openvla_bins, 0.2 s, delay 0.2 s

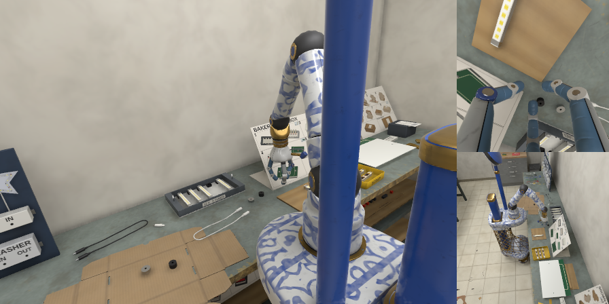R 222 108 1050, 12 91 39, -85 30 -44, 35, tips 0 -25 147, 22 13 147, -22 13 147. Base. Camera 594, -10 -93 -36

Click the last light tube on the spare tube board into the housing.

165 133 123 127 128 129 63 128 128 128 128 128 128 128 128 128 128 128 128
